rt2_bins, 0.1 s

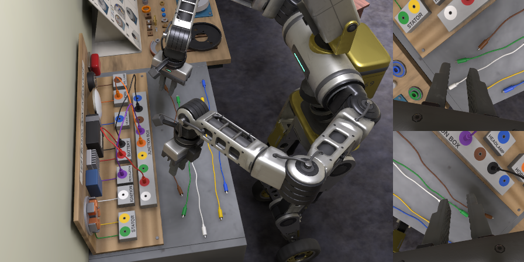R 483 -110 190, 21 -6 -98, 75 -63 20, 23. L 514 176 189, 24 6 -97, -81 -54 -24, 23. Base. Camera 600 775 1174, -14 -58 -81, -97 24 -1

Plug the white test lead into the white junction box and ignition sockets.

0 123 127 123 120 135 135 202 124 135 123 137 135 119 201 128 128 128
